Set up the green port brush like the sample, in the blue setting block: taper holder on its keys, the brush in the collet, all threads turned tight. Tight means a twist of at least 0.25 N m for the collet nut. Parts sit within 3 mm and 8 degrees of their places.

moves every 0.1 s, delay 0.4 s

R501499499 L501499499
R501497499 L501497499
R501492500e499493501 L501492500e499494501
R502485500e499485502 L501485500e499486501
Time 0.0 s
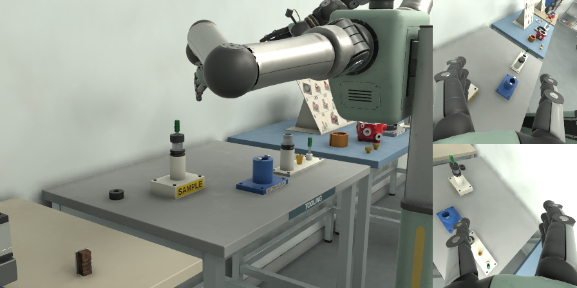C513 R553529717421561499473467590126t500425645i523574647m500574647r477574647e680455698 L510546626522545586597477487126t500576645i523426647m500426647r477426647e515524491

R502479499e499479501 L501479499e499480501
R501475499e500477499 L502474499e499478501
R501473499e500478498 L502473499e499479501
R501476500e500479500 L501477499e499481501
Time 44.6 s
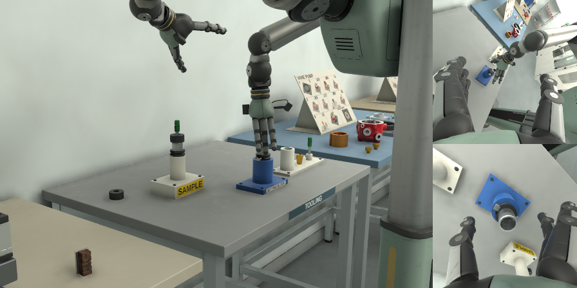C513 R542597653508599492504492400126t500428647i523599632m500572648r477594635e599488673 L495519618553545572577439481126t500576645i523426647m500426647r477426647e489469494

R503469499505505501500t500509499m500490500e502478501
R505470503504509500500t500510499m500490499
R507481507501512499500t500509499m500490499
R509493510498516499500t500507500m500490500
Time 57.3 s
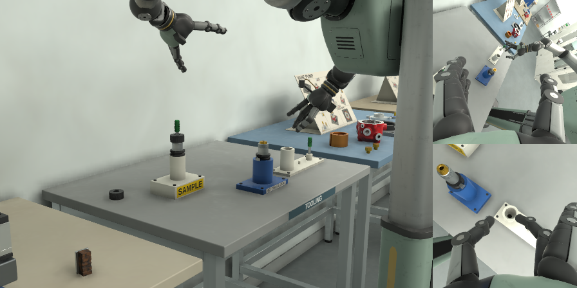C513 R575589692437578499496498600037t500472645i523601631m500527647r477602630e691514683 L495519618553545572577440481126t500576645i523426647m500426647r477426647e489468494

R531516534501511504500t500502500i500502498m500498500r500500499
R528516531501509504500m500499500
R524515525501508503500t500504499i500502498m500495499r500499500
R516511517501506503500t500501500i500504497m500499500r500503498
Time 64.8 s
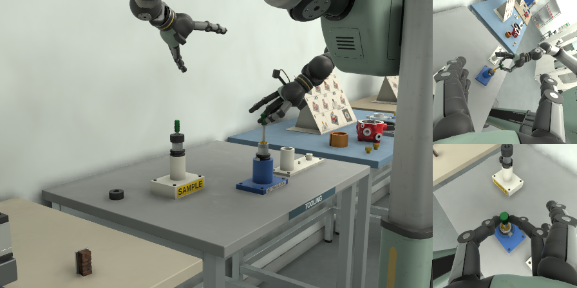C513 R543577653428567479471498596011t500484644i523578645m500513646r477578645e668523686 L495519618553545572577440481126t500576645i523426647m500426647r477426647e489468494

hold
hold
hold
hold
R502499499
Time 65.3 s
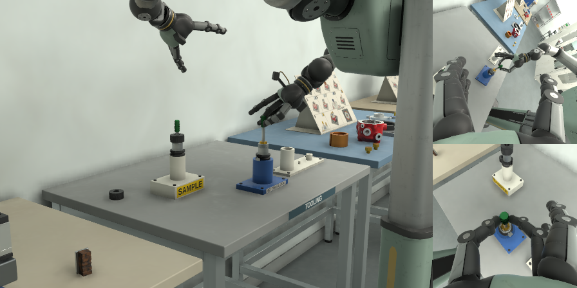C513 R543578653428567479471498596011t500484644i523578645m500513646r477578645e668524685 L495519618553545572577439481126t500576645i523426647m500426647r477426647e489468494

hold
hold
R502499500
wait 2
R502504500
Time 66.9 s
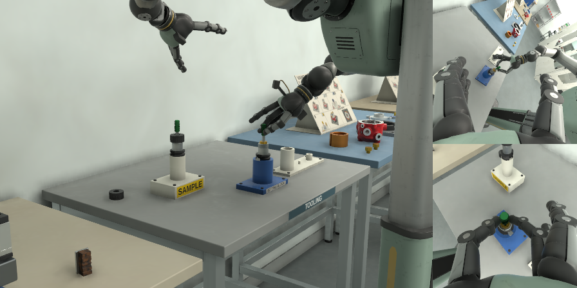C513 R544585653428567479471498596011t500484644i523578645m500513646r477578645e669526684 L495519618553545572577440481126t500576645i523426647m500426647r477426647e489468494

R501500500500499500500t500501500m500498500
R501500500500498500500t500499500m500501500
R502500500500500500500
Rt500499500m500501500
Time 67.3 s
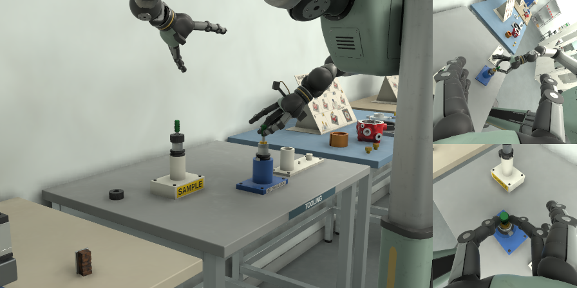C513 R543585653428567479471498596011t500484644i523578645m500513646r477578645e669526684 L495519618553545572577440481126t500576645i523426647m500426647r477426647e489468494

R501499499t500499500m500501500
Rt500497500m500503500
Rt500494500i500508496m500506500r500508496
Ri500514492r500514492
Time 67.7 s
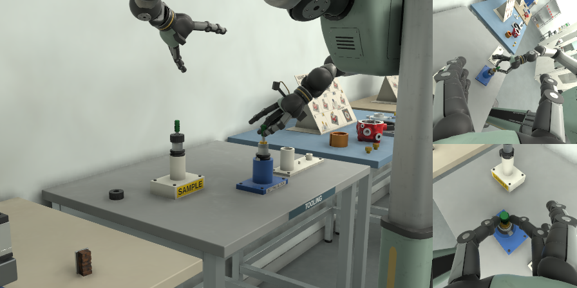C513 R544586653429567479470498595014t500483644i523578645m500515646r477578645e669526684 L494519618553545572577439481126t500576645i523426647m500426647r477426647e489468494

Ri500514492m500504500r500516491
Ri500513492r500515490
Ri500510493m500502500r500512491
R503498500i500508494 L502499499498498497500t500498500i500502500m500502500r500502500
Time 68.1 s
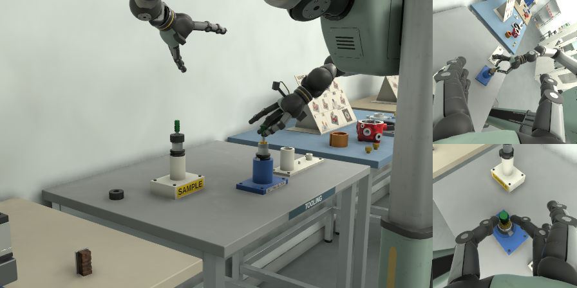C513 R543586653428567479470498595021t500480644i523581643m500518646r477581644e668526684 L495519618553545572577439481126t500576645i523426647m500426647r477426647e489468494

R510491502i500507495r500505496 L502499499488489484500t500495500i500505500m500505500r500505500
R519483505500501499500 L502499500477480470500t500492500i500508500m500508500r500508500
R528478511499502499500 L502499500472477464500t500490500i500510500m500510500r500510500
R535477518499503499500i500501499 L502499499471476462500t500490500i500511500m500511500r500511500
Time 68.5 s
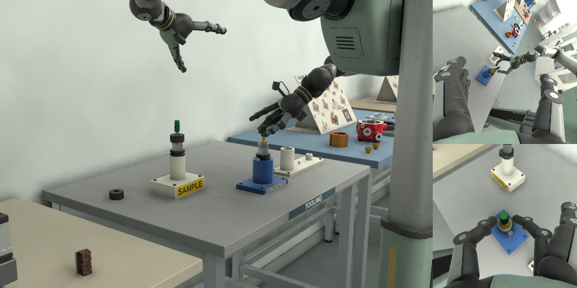C513 R544585653428567479470498595027t500477644i523598633m500522646r477600632e669526684 L495519618553545572576438483126t500575645i523426647m500426647r477426647e489468494

R539482526499507499500 L502499499471475462500t500491500i500511500m500511500r500511500
R539487530499510500500e540479493 L502499500471475462500t500493500i500511500m500511500r500511500
R537491531500510500500 L502499500471476463500t500494500i500511500m500511500r500511500
R537492533500510500500 L501499499471476462500t500494500i500511500m500511500r500511500
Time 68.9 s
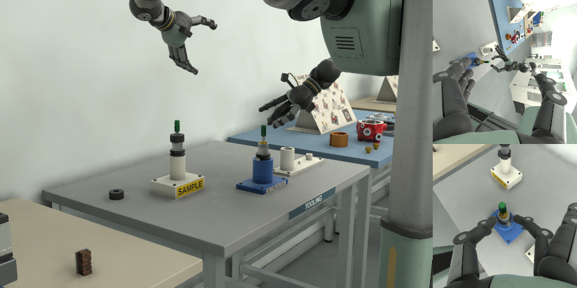C513 R554577658429568481473500596028t500477644i523602629m500522646r477602630e680520685 L494519618553545572533411532109t500565645i523438647m500438647r477438647e489470493

R536493533500510500500 L501499499471475462500t500493500i500511500m500511500r500511500
R534494530500510500500 L502499500471475462500t500492499i500511500m500511500r500511500
R527494524500508501500 L502499499472476463500t500491499i500505500m500505500r500505500
R521496518500506500500 L501499499471476462500t500490500i500505500m500505500r500505500
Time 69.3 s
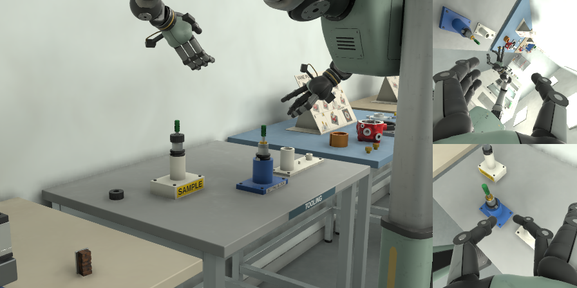C513 R571572673427568492489500599028t500477644i523603629m500522646r477602630e698511681 L495519618553545572465435567089t500557646i523451647m500451647r477451647e489471493

R511498509 L501500499471475462500t500490500i500503500m500503500r500503500
R503499502 L501500500471476462500t500495500i500500499m500500499r500500499
L500499499472476462500t500494499i500505499m500505499r500505499
L500499499471476462500t500500499i500501500m500501500r500501500
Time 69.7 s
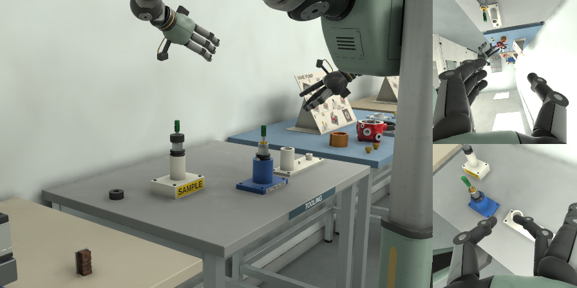C513 R582570684426568501501500600028t500477644i523603629m500522646r477602630e709505675 L495519618553545572420500559071t500549645i523460647m500460647r477460647e489473493

L501499499471475462500t500497500
L502499499471475462500t500495500i500502500m500502500r500502500
L502499499471476463500t500485498i500507499m500507499r500507499e498507501
L501499499472476463500t500498500i500500501m500500501r500499500
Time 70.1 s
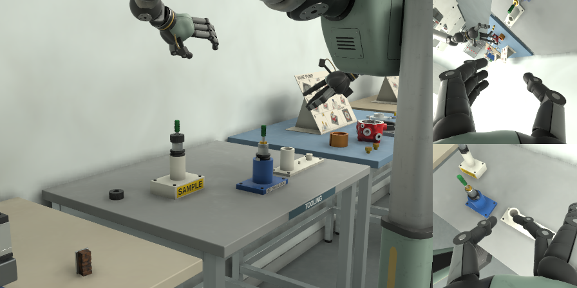C513 R583570685427568501502500600028t500477644i523603629m500522646r477602630e709505675 L495519618553545572425565514061t500542645i523464646m500464646r477464646e489474493

L500499499472476462500i500498500m500498500r500498500
L501500499471476462500
L501500499471476462500i500498500m500498500
L502499499471475462500
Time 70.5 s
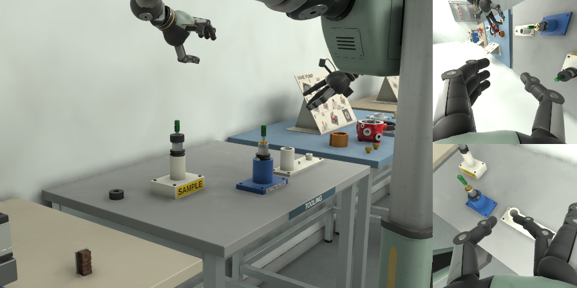C513 R583570685427568501502500600028t500477644i523603629m500522646r477602630e709505675 L495519618553545572478589460050t500534644i523467646m500467646r477467646e489476493

L502499499471475462500
L501499499471476462500
L501499499471475462500
L501499500473477465500
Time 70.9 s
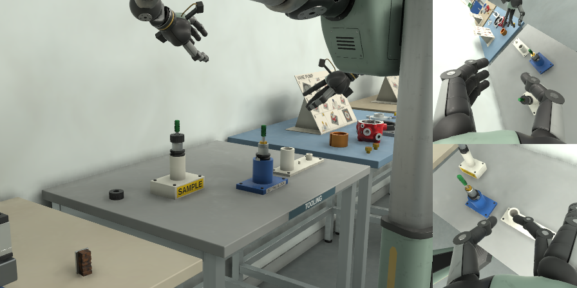C513 R583570685427568501502500600028t500477644i523603629m500522646r477602630e709505675 L495519618553545572546556431058t500539645i523463647m500463647r477463646e489477492

L501499499484486478500
L501499499495495492500
L501499499499499499500
hold
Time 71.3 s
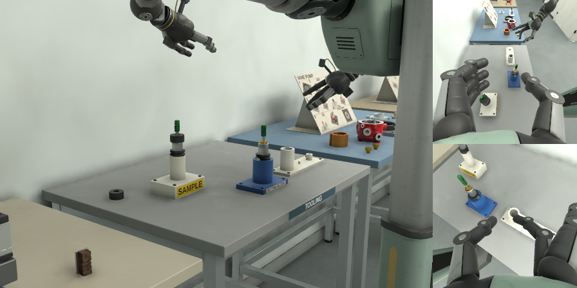C513 R583570685427568501502500600028t500477644i523603629m500522646r477602630e709505675 L495519618553546572583490445058t500539645i523463647m500463647r477463646e488477493

hold
hold
hold
hold
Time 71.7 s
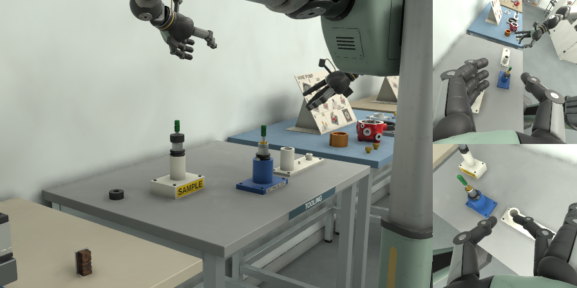C513 R583570685427568501502500600028t500477644i523603629m500522646r477602630e709505675 L495519618553546572585482450058t500539645i523463647m500463647r477463646e489477493

hold
L501500498
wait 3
L496507503498502503500
L490517507496504506500
L484528511494506509500
L479535514493507511500
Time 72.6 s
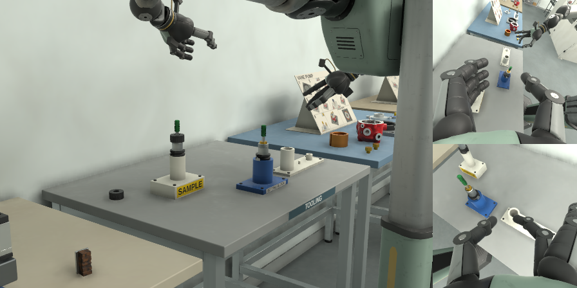C513 R583570685427568501502500600028t500477644i523603629m500522646r477602630e709505675 L495519618553545572584482450058t500539645i523463647m500463647r477463646e489477492

L477539516492508512500
L477539516491508513500
L477539515491508514500e481518549
L478539515491508514500
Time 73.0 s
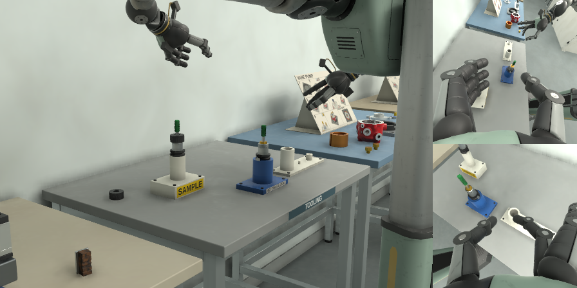C513 R583570685427568501502500600028t500477644i523603629m500522646r477602630e709505675 L489529621552555565582487445058t500539645i523463647m500463647r477463646e480482504

L477539516491508514500
L477540515491508514500
L476541516491508514500
L477541516491508514500e498503551
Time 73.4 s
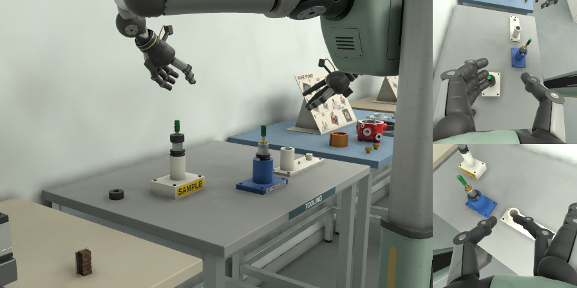C513 R583570685427568501502500600028t500477644i523603629m500522646r477602630e709505675 L477548628548572550577494436058t500539645i523463647m500463647r477463646e472491525

L477540516492508514500e500499550
L476539516492508514500e504497551
L477540515491508515500e508501553
L476538514492508515500e512506551
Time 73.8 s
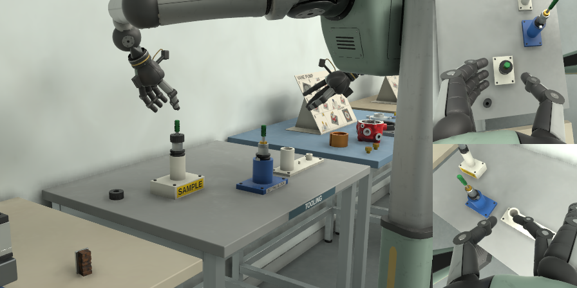C513 R583570685427568501502500600028t500477644i523603629m500522646r477602630e709505675 L466566635538586534569498427058t500539645i523463647m500463647r477463646e469495546

L478536509492508514500e514510547
L479533503492508514500e515509539
L480530497492508514500
L481526490493507513500
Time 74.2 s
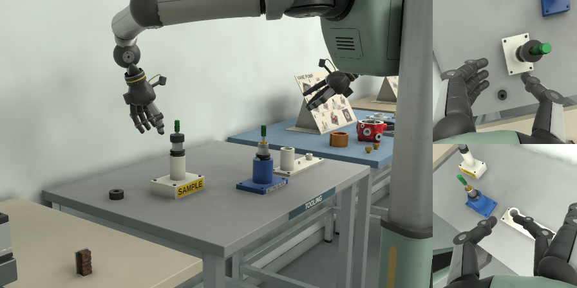C513 R583570685427568501502500600028t500477644i523603629m500522646r477602630e709504675 L455585642523596517558501419058t500539645i523463647m500463647r477463646e472495568

L480525477496504509500
L478524465499502504500
L480519456
L485512454
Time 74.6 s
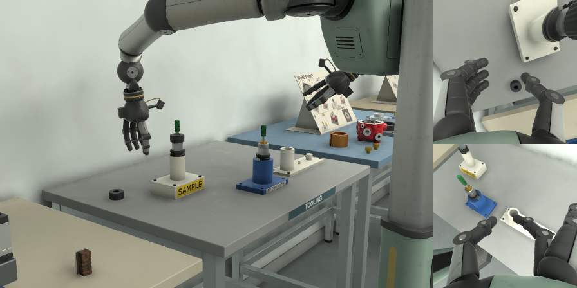C513 R583570685427568501502500600028t500477644i523603629m500522646r477602630e709504675 L446599642506600503548500412058t500539645i523463647m500463647r477463646e477499581

L490505460
L495502471
L499500486
L501499496
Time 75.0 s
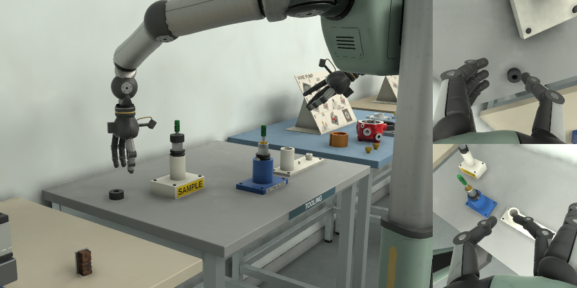C513 R583570685427568501502500600028t500477644i523603629m500522646r477602630e709504675 L437609627500600500545500411058t500539645i523463647m500463647r477463646e473502569

hold
hold
L497509503t500498500i500502500m500502500r500501500
L495519506t500499500i500501500m500501500r500500501
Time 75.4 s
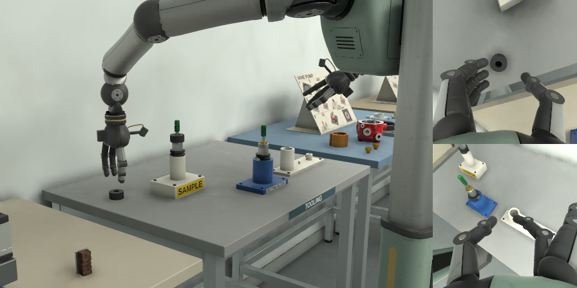C513 R583570685427568501502500600028t500477644i523603629m500522646r477602630e709504675 L435610616500600501545501411058t500539645i523463647m500463647r477463646e472502562

L497522506t500494499i500503499m500503499r500503500
L498521504t500499500i500501500m500501500r500501500
L500520501
L501518499500500501500t500491499i500505500m500505500r500505500
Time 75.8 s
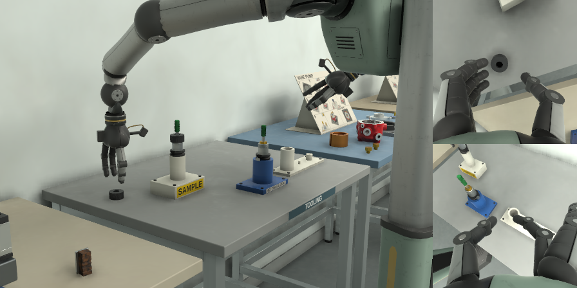C513 R583570685427568501502500600028t500477644i523603629m500522646r477602630e709504675 L434613617500600501545500411057t500538645i523463647m500463647r477464646e473505567

L501510499t500499500i500501500m500501500r500501500
Lt500497500i500502500m500502500r500502500
L501499499t500502501
Lt500499501i500502500m500502500r500502500
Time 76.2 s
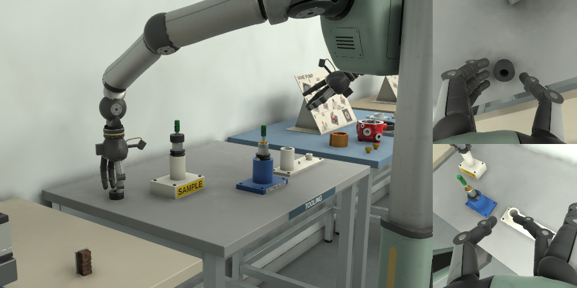C513 R583570685427568501502500600028t500477644i523603629m500522646r477602630e709504675 L433623619501600500545500411054t500536645i523465647m500465647r477465646e477512573

Lt500496500i500505500m500505500r500505500
Lt500495500
Lt500495500i500505500m500505500r500505500
Lt500495500i500505500m500499500r500505500
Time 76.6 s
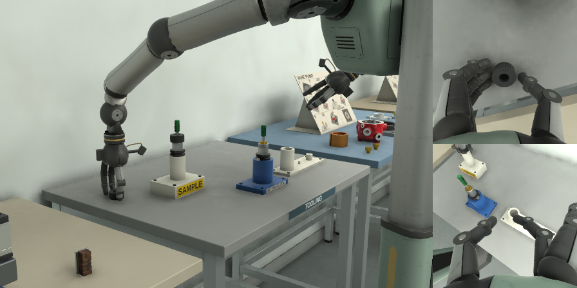C513 R583570685427568501502500600028t500477644i523603629m500522646r477602630e709504675 L433625619500600500545500411049t500533645i523467647m500467647r477467647e477512574

Lt500498500i500505500m500499500r500505500
Lt500496500i500501500m500503500r500501500
Lt500488497i500504499m500509499r500504499
Lt500480493i500508497m500513497r500508497
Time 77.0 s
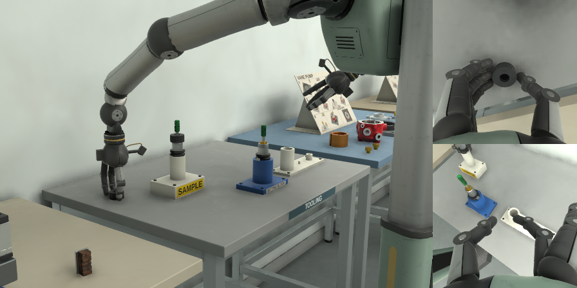C513 R583570685427568501502500600028t500477644i523603629m500522646r477602630e709504675 L433625619500600500545500411041t500529645i523472647m500471647r477472647e477512574

Lt500478491i500510497m500514496r500510497
Lt500480493i500509498m500517496r500509498
Lt500484495i500507499m500520496r500504500
Lt500486496i500506499m500519496r500502500
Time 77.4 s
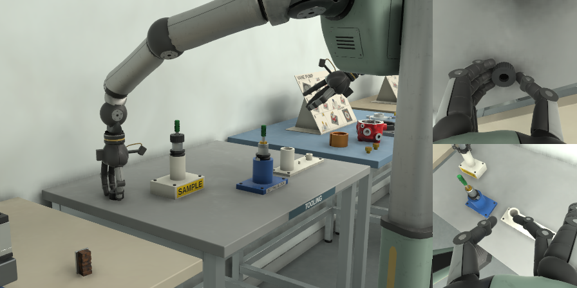C513 R583570685427568501502500600028t500477644i523603629m500522646r477602630e709504675 L433625619500600500545500411038t500526645i523476646m500470647r477476646e477512574

Lt500487496i500505499m500517496r500501500
Lt500488496i500503499m500514497
Lt500490497i500502499m500512497r500499500
Lt500491498i500502500m500512498
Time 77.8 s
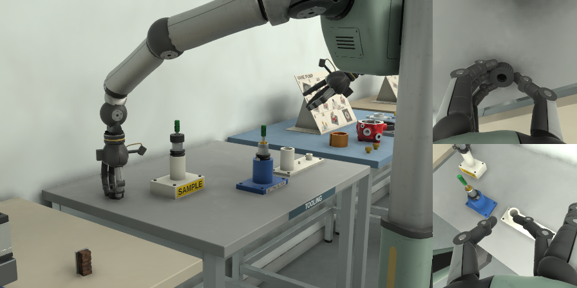C513 R583570685427568501502500600028t500477644i523603629m500522646r477602630e709504675 L432625619500600500545500411037t500523644i523480645m500469647r477482645e477512574

Lt500492498i500502500r500498501
Lm500515497
Lt500492498i500501499m500514497r500499500
Lt500493498i500501500m500511498
Lt500494498m500510498
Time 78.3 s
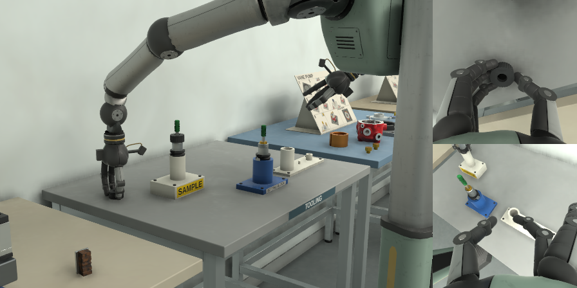C513 R583570685427568501502500600028t500477644i523603629m500522646r477602630e709504675 L433625619500600500545500411037t500524644i523479646m500469647r477481645e477512574

Lm500512497
L502492498
L502479498t500493498
L509468497500501500500e487476482
L521462492500504500500t500492498m500512498r500501500
L534467488500507500500
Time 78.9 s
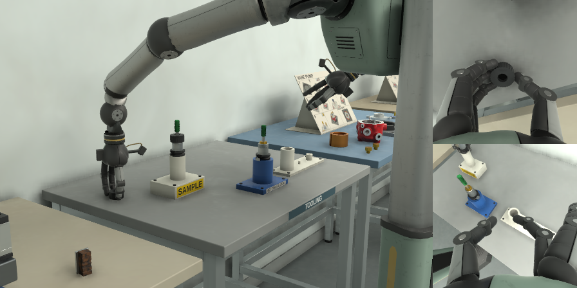C513 R583570685427568501502500600028t500477644i523603629m500522646r477602630e709504675 L433624619500600500545500411038t500525645i523479646m500469647r477480645e477511573

L545480485500509500500
L552489484500510499500
L552493484500510499500
L552493486500510499500
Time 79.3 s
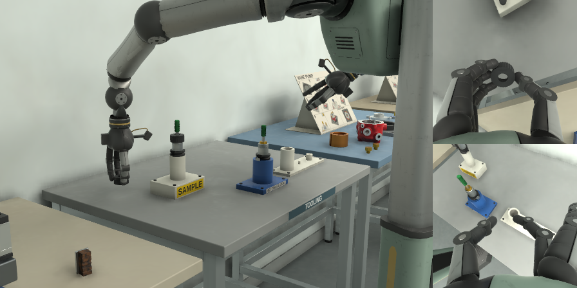C513 R583570685427568501502500600028t500477644i523603629m500522646r477602630e709504675 L441610616499600500540501408038t500525645i523479646m500470647r477480645e471501558

L552492488499510499500
L552489491499511500500t500493498i500500499r500499500e499494496
L552486496500512500500
L552482503500512499500
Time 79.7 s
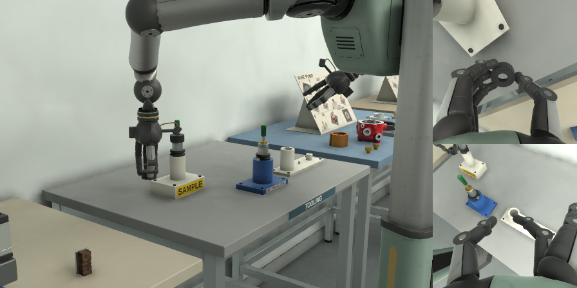C513 R583570685427568501502500600028t500477644i523603629m500522646r477602630e709505675 L464606610499600501525501403038t500525645i523479646m500470647r477480645e470498545

L550479509500511499500
L547477516500511499500t500491498i500501500m500513497r500501500
L544475521500511500500t500490497i500502500r500502500e502492538
L541473525500511500500e504478547
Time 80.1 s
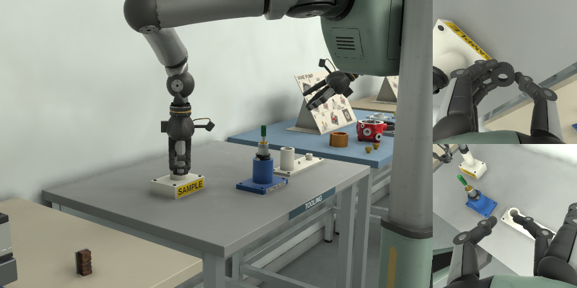C513 R583570685427568501502500600028t500477644i523603629m500522646r477602630e709505675 L487600609500600500508500400038t500525645i523479645m500470647r477479645e469496545

L538472528499510499500m500514497e508469553
Re499500501 L536472529499509499500t500491498e513464552
L535471530500510500500t500492498m500513497e516466548
L534472531500510500500i500501500m500512497e519473545
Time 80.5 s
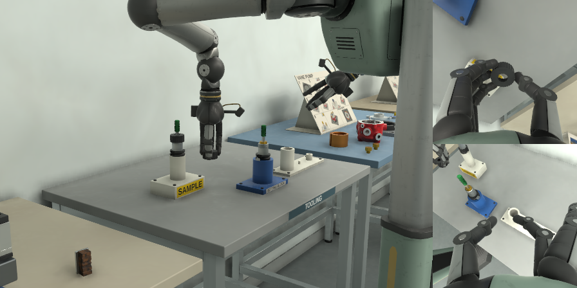C513 R583570685427568501502500600028t500477644i523603629m500522646r477602630e709505675 L506590619500600501491501400037t500525645i523479645m500470647r477480645e470492561

L536474531500510500500t500492498m500511497r500499500e523474544
L536480532500508500500t500493498e527476543
L537489533m500511498e529489542
L534494531500501499500i500500501m500512497e527498536
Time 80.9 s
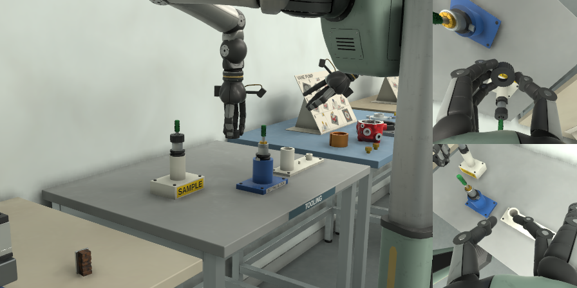C513 R583570685427568501502500600028t500477644i523603629m500522646r477602630e709504675 L521578633500600500476500403037t500525645i523480646m500470647r477481645e476478582

L527498524i500501500
L517500514
L507500504i500501499
hold
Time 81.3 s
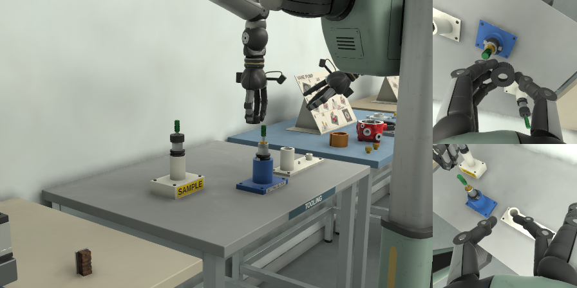C513 R583570685427568501502500600028t500477644i523603629m500522646r477602630e709504675 L536572648500600499469499405038t500525645i523479646m500470647r477480646e488471601

L499499497501500500500
hold
hold
Lt500492498r500501500
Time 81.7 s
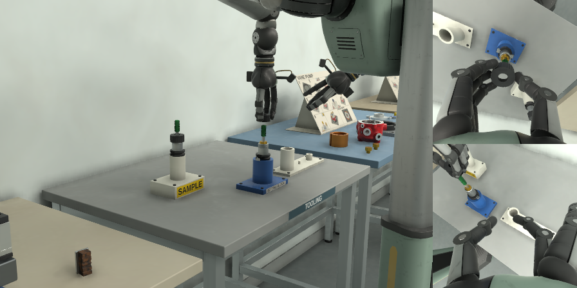C513 R583570685427568501502500600028t500477644i523603629m500522646r477602630e709504675 L541572652500600499469500405038t500525645i523479646m500470647r477480646e492472605

L500499499
L498499499
hold
hold
